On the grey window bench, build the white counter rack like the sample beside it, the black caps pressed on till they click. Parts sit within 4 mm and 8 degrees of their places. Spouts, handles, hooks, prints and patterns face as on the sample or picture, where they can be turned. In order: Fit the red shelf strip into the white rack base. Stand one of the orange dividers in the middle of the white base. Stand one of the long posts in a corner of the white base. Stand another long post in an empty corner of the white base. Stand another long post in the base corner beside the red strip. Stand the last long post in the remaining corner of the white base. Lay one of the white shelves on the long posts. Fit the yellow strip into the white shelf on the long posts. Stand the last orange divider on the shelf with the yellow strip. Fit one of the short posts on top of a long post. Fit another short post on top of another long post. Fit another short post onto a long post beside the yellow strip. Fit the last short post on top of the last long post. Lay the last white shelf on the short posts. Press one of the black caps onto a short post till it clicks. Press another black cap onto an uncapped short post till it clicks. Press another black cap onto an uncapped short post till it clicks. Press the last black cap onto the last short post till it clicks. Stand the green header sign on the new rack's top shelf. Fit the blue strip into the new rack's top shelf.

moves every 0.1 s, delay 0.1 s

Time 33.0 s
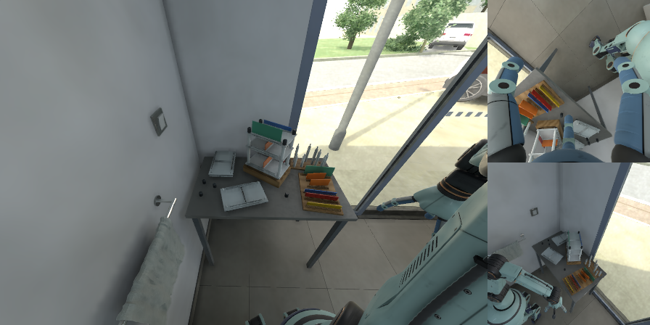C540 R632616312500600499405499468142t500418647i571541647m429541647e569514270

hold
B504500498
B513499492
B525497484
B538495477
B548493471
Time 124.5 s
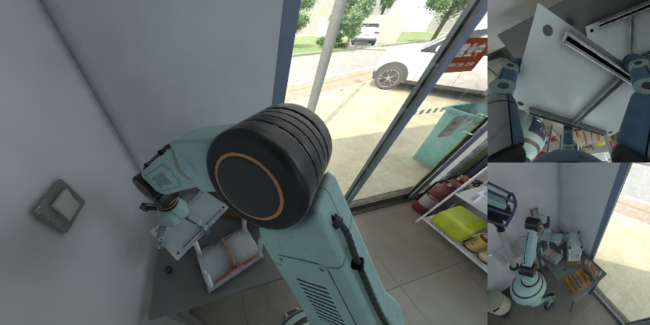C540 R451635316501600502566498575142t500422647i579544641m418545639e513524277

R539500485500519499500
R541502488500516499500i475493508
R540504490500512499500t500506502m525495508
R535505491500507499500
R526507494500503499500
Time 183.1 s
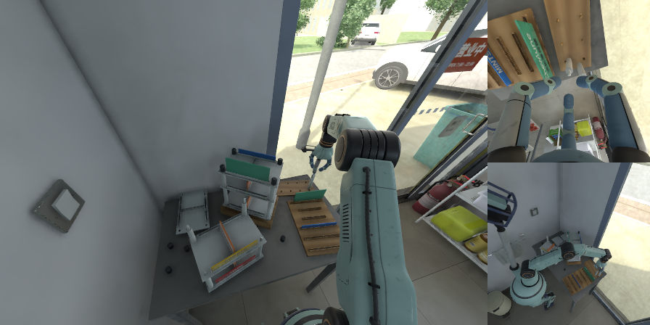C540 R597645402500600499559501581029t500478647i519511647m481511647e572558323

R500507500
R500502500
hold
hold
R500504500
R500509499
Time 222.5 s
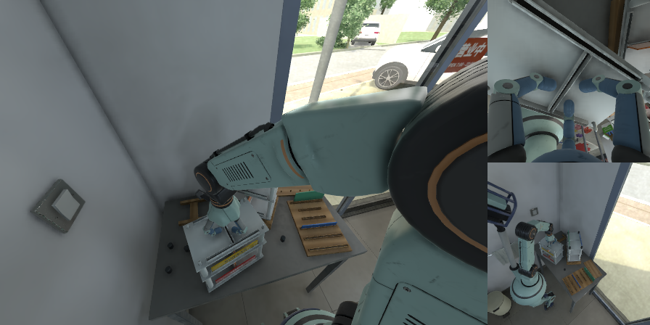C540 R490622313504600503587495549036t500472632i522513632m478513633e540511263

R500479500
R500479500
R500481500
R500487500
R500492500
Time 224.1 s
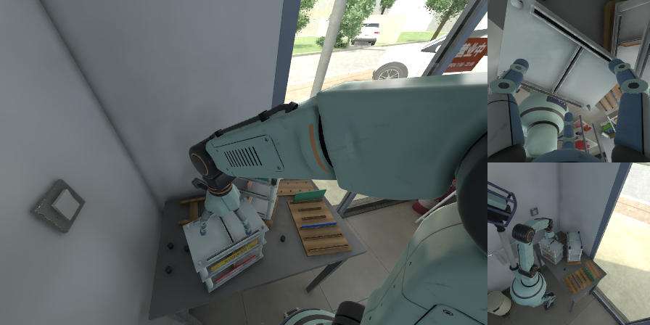C540 R490612313504600503587495549142t500420648i569540647m431540648e544510259

hold
hold
R494498501t500512500i491495499m509494500
R487497502t500513500i490495500m511494500
R473497504t500511500i491495500m510494500
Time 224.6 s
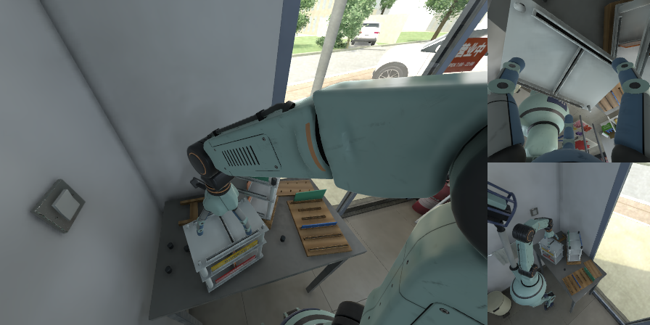C540 R487611314504600503587495549130t500427647i563536647m437536647e542511260

R460498506500501500500t500507499i491495499m509495499
R450498507500503501500t500506500i491494500m510494500
R446497507500505501500t500505500i491494500m510494500
R444498507500506501500t500506500i490494500m511494500
R445502507500508501500t500507500i490494500m510494500
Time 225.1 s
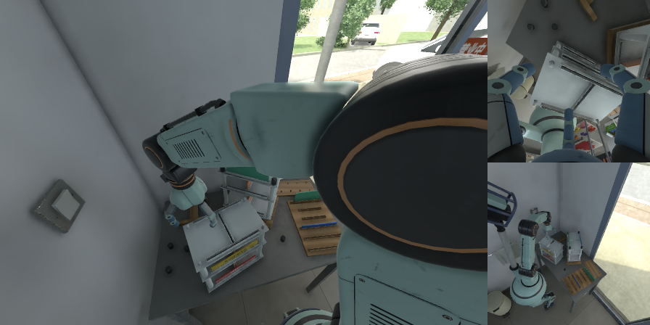C540 R461609318504600502590495543103t500437647i551529647m451528647e525516270

R446509507499509501500t500508500i490495500m510494500
R449517507499509502500t500508500i490494500m510494500
R454527507500509502500t500508500i490494500m510494500
R460536506500509502500t500509500i490494500m510494500
R468544504500509502500t500509500i489494500m510494500
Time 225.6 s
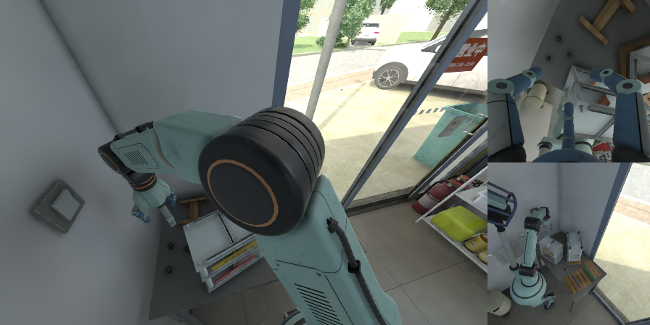C540 R435620321503600501596497527072t500449647i536520647m465520647e504530280

R475549504500510502500t500511500i489494500m510494500
R482552503500510501500t500512500i489494500m510494500
R487554502500509501500t500512500i495497500m504498500
R491555501501507502500t500512500i495497500m505497500
R494554501501506502500t500513500
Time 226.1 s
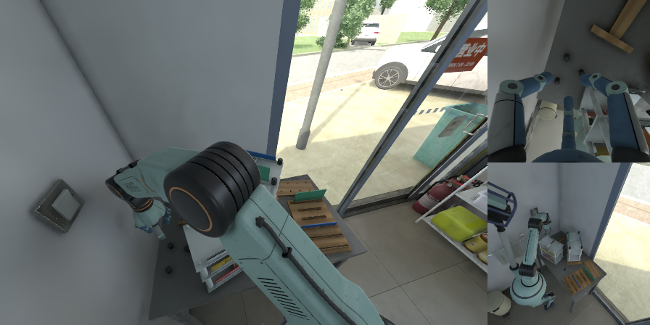C540 R424649322501600500599498511043t500466647i524514647m476514647e490545286

R497552501500504501500t500506498i489494496m510494496
R498547501t500504500i498499500m501499500
R499536501t500508497i490494496m510494496
R500522500t500518493i482490490m518490490
R500509500t500500501i504502501m497502501
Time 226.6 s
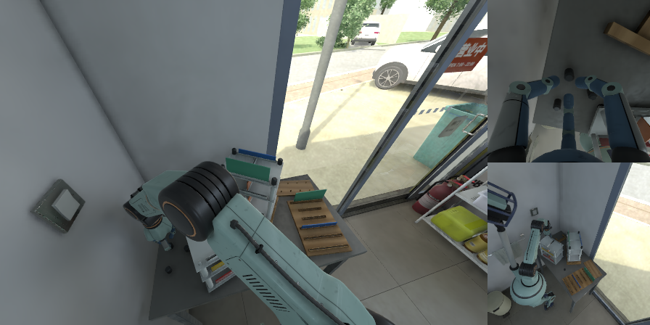C540 R423671323501600500600499507015t500481644i512507643m488507643e484557290

hold
R500500500
hold
Rt500499500
R500503501500501500500
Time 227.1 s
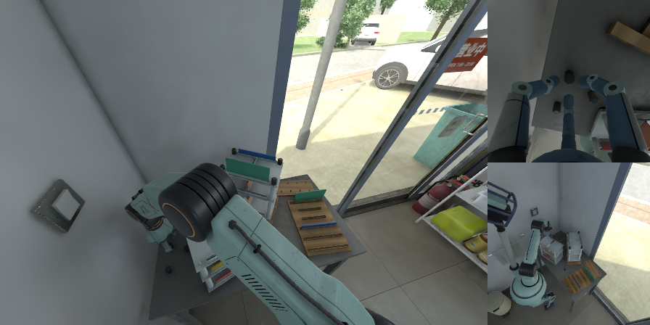C540 R423671323501600500600499507032t500475647i521512646m480512646e483557290

R500507502
R500513501
R500516501
R500514500
R500510500
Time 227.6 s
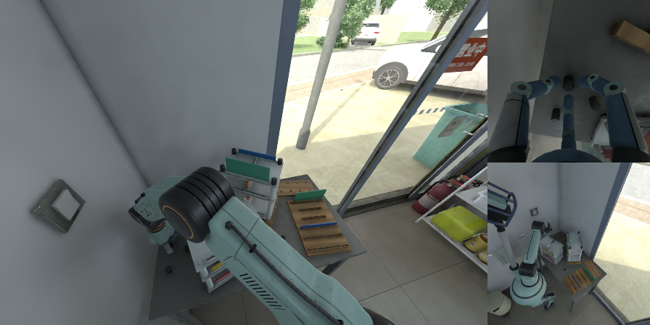C540 R423678323501600500600499506033t500475647i521512646m479512646e482561291

hold
hold
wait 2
Rt500505500i496498500m503498500
hold
Rt500505500i496498500m504498500
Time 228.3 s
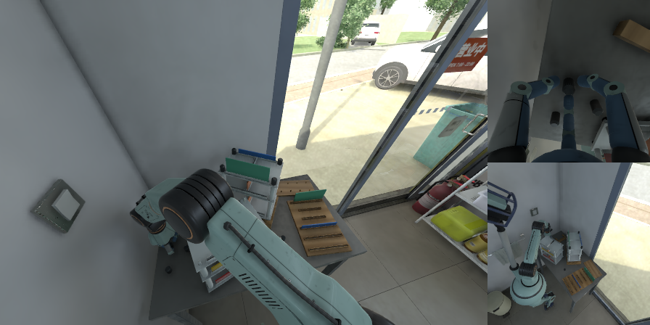C540 R423679323501600500600499506029t500477647i520511647m480511646e481562291

Rt500505500i496498500m504498500
Rt500505500i496498500
Rt500505500i496498500m504498500
Rt500505500i496498500m504498500
Rt500501499i499499499m501499499
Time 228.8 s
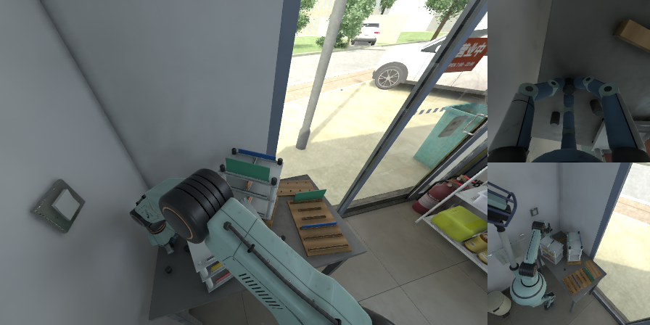C540 R423679323501600500600499506018t500484647i515509647m485509647e481562291

Rt500505498i494496497m506496497
Rt500509495i489493493m511494494
Rt500511494i486492492m513492492
Rt500510495m513493493
R500497500
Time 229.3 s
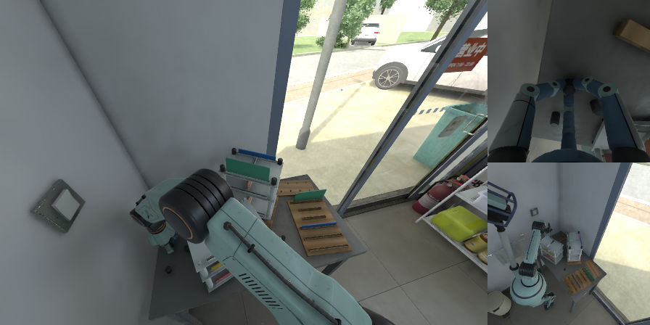C540 R423679323501600500600499506015t500486646i514508646m486508646e481562291

R500491500
R502480500
R504467501500499500500
R508457503500497500500
R513453505500494499500
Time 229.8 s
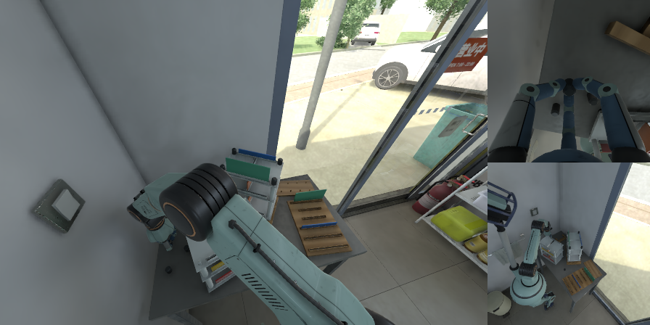C540 R424668324500600500600500507015t500486646i514508646m486508646e486553290

R517453508500490499500
R521454510500488500500
R525456511500487500500
R527457510499487499500
R528457508499487499500
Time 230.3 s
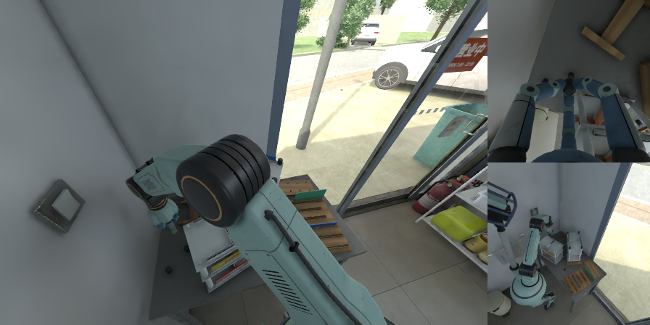C540 R435643328500600501596500527015t500486646i514508646m486508646e500537287

R529458506500487500500
R529458499500487500500i487494493
R528458491500488499500
R525461482500489499500
R522465474499491499500
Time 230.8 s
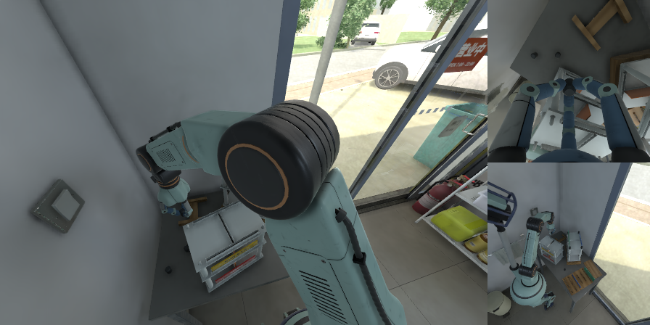C540 R451620327500600501587500549015t500486646i513508646m486508646e517522278

R516474470499495499500
R510486471500498499500
R505497479
R502505489
R500507496499500500500
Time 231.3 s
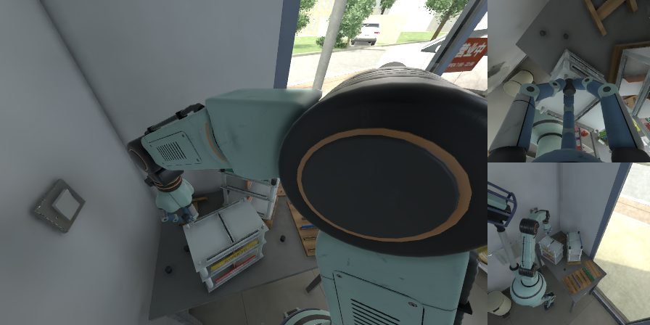C540 R458611314501600501583499555015t500486646i513508646m486508646e525517270

hold
hold
hold
R500503500t500515492i480490488m520488487
R500506500t500521487i473485481m527484480
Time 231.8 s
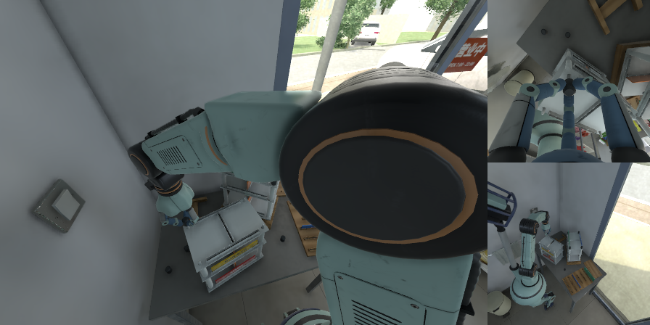C540 R458613313501600500583499555014t500486646i513508646m486508646e524517270

R499508500500500501500t500522487i473485480m528484479
R499508500
R501509500i474486481
R501510500
R500512500
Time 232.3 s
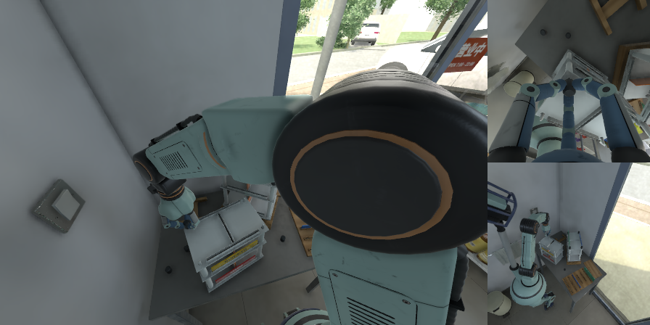C540 R458618313500600500583500555013t500487645i512508645m486508645e523517271

R500513500
R500511500
R501513500t500521487i474485481m527485481
R500513500500500499500
R500511500
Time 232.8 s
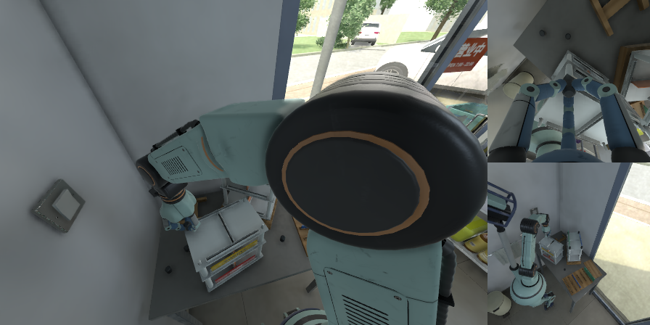C540 R457620314499600501583500555012t500488645i512507644m486508645e522518272

R501506499
R501501500
R501501500
hold
hold
R500500500
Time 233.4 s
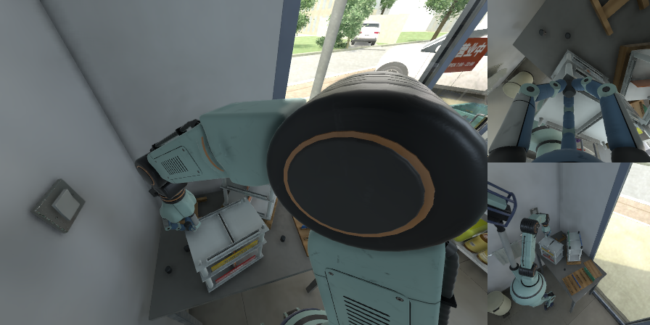C540 R458619313500600500583500555013t500487645i512507645m485509645e522518272

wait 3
Rt500513494i483491490m518490490
R500501500t500502499i497498499m503498499
Rt500498500i501501500m499501500
R500502500t500497500i503502500m497502500
Rt500493500i505503500m495503500
Rt500491500i507504500m494504500
Rt500492501i506504501m496502501
Rt500496501
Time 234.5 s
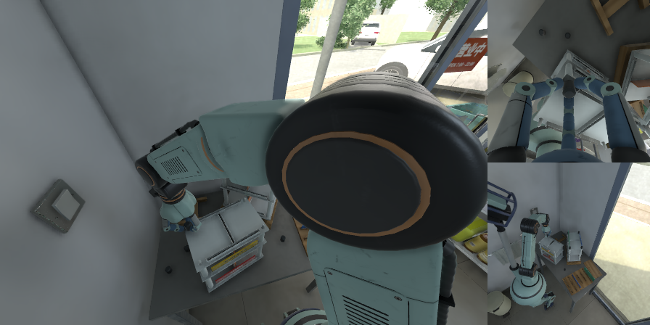C540 R458620313500600500583500555028t500478646i519510645m480512646e522518272

R500497500m500500501
R500491500
R499484499
R498477498
R495476495500501500500
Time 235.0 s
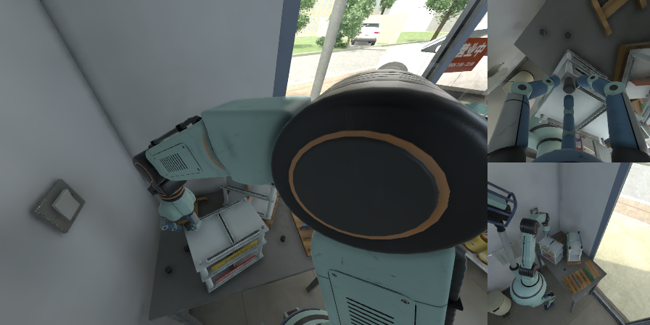C540 R458615313500600500583500555033t500476646i521512646m479512647e524517270

R490485490
R484500487500502499500
R477517484501505498500
R473531484501507497500
R474540489501508497500
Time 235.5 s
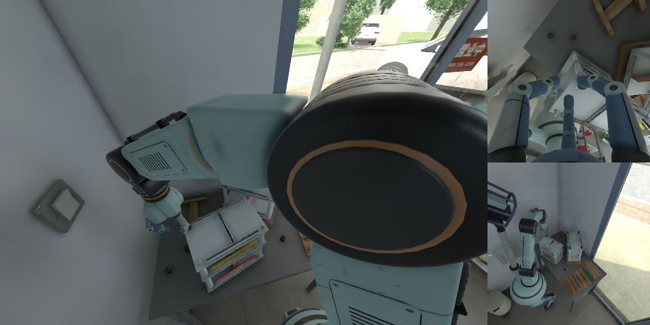C540 R449614307502600502586497551033t500476646i521512646m479512647e517519270

R478546498501510498500
R485547510501510498500
R492548519501509497500
R497547524501509497500
R500547525501509497500
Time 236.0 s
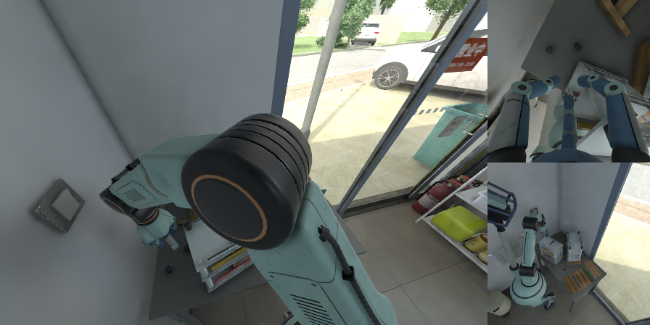C540 R440639310509600502593491535033t500476646i521512646m479512647e500533279

R502548522502508498500
R503549517501506499500
R502547510501504499500
R501540506
R500528503
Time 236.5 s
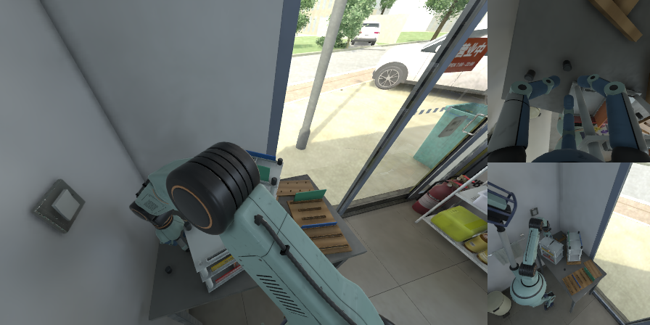C540 R441665320513599502596486523033t500476646i521512646m479512647e490548288

R501516501
R501506500
hold
hold
R499503500t500501500m502499499
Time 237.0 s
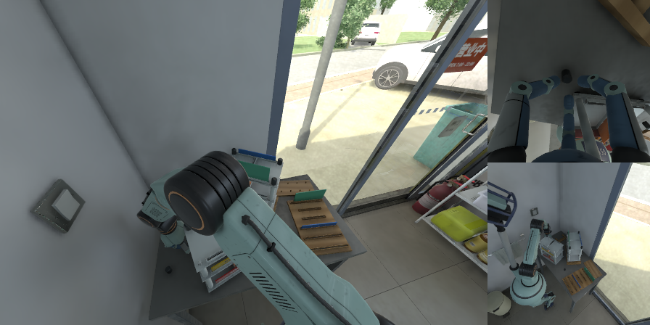C540 R442671320513599503596487523033t500476646i521512646m479512647e488550289

R499508500t500507498i492495497m509495496
R499513500t500502500i498498500m502499500
R499516500t500507497i491495496m509495496
R500514500t500498501i502501502m498501502
R500509500t500508497i491495496m509495496
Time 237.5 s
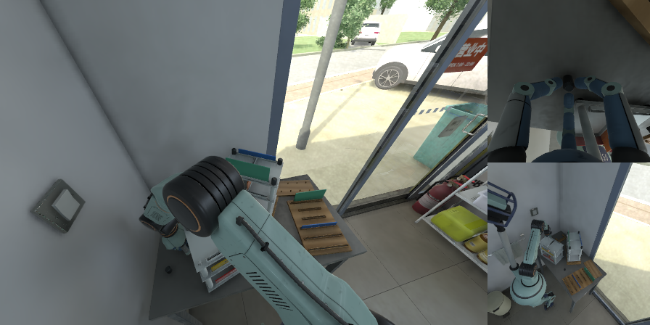C540 R441678320513599503596487523019t500482645i515509644m486508644e486554290

R500505500t500497502i504502503m495503503
Ri503502502m496502502
Rt500495502i505503503m494503503
Rt500498501i502502501m497501501
Rt500505500i496498500m504497500
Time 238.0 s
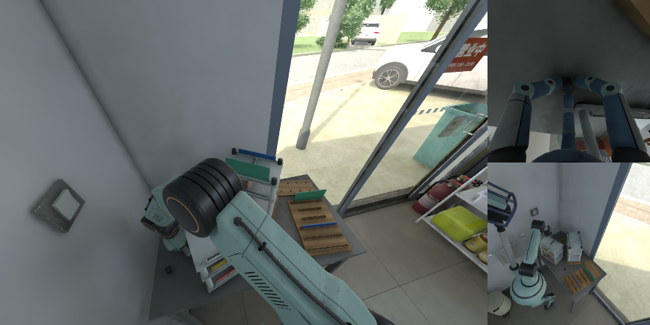C540 R441679320513599503596487523027t500478647i519511647m481511647e486555291

hold
Rt500506500i495497500m505497500
Rt500505500i495497500m505497500
Rt500502499i497498498m503499498
Rt500505497i492495495m508496495
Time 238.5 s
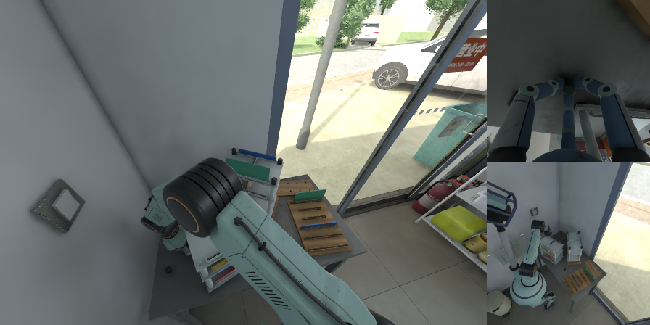C540 R441679320513599503596487523017t500484647i515509648m485508648e486555291

Rt500509495i487492492m513493492
Rt500511494i486492492m514492492
R500498500i487493493m513493493
R500492500
R500484500i488492493
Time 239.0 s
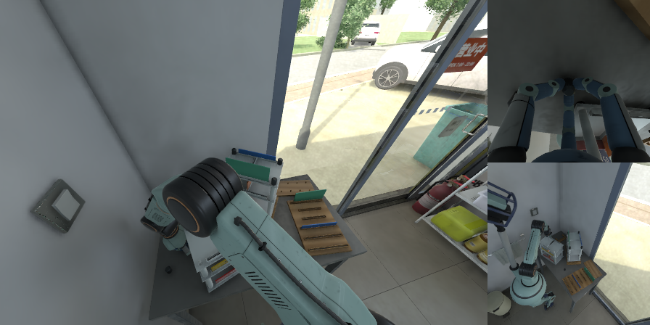C540 R441678320513599503596487523015t500485646i513508646m487508646e486554290

R500470501m512492493
R499457503
R499449507499499500500
R500447511499498500500
R502446516500495500500
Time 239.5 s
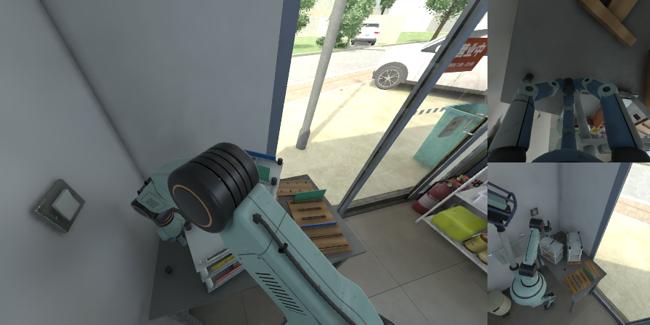C540 R441655323512599502596488525015t500485646i513508646m487508646e494542287

R504448519500491500500
R508451523500486500500
R512454526500482500500
R519458528499479501500
R527463529499477501500
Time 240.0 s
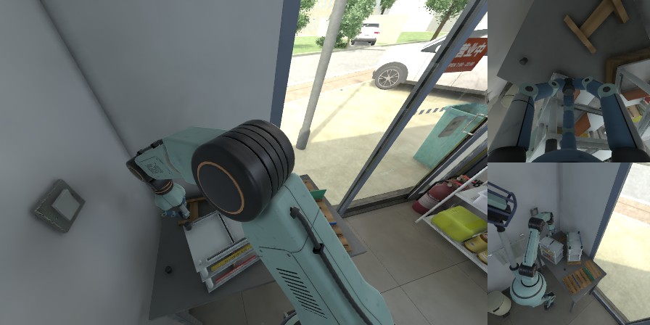C540 R447628336510599505585489551015t500485646i513508646m487508646e505533286

R535468527500477500500
R542473524500477500500
R547477518500477500500m511491494
R551481512500477500500
R553485505499477500500
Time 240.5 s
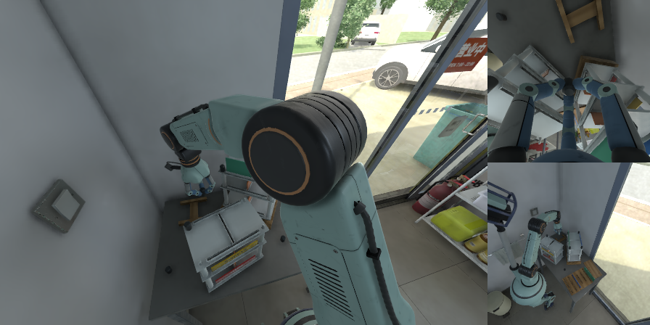C540 R470614347506600508556490582015t500485646i513508646m486507646e522523283

R554488499499478500500
R554491493499482500500
R552493487499487500500
R545498483500492499500
R535502482500496499500
